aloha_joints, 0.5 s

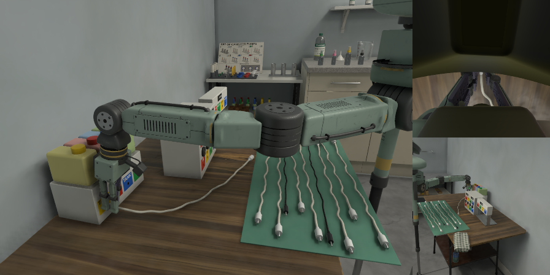R joints -24 90 86 48 -87 -81 -3, 960 -14 804, 19 -7 -98, -35 -94 0, 15. Torso joints 607. Base. Camera 759 629 1229, -8 -92 -37, -99 10 -4
[-0.418, 1.574, 1.508, 0.831, -1.516, -1.417, -0.058, 0.12, 0.607, 0.000, 0.000, 0.000]

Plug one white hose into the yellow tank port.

[-0.413, 1.571, 1.502, 0.813, -1.525, -1.424, -0.038, 0.25, 0.607, 0.000, 0.000, 0.000]
